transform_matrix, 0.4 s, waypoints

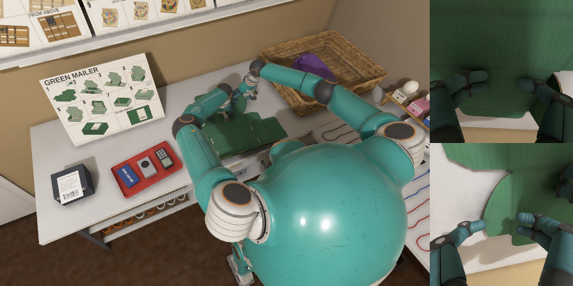R 645 -116 24, 21 13 -97, 0 99 13, 48, tips 0 -34 133, 12 31 131, -12 31 131. L 597 25 2, 25 -4 -97, 2 100 -3, 44, tips 0 32 127, 12 -28 127, -12 -30 130. Base. Camera -119 346 936, 52 -22 -83, -37 -93 2
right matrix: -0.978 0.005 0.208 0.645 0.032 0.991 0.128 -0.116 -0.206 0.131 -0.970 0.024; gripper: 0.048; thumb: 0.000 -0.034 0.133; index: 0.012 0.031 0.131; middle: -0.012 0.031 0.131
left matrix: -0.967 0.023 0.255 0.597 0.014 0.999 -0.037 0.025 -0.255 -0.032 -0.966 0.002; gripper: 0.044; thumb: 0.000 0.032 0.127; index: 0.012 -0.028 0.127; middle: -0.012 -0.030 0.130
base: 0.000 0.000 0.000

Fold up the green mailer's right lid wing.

right matrix: -0.979 0.001 0.203 0.644 0.030 0.989 0.142 -0.105 -0.201 0.145 -0.969 0.024; gripper: 0.031; thumb: 0.000 -0.022 0.126
left matrix: -0.968 0.031 0.248 0.594 0.021 0.999 -0.045 0.025 -0.249 -0.038 -0.968 -0.011; gripper: 0.045; thumb: 0.000 0.031 0.129; index: 0.012 -0.031 0.130
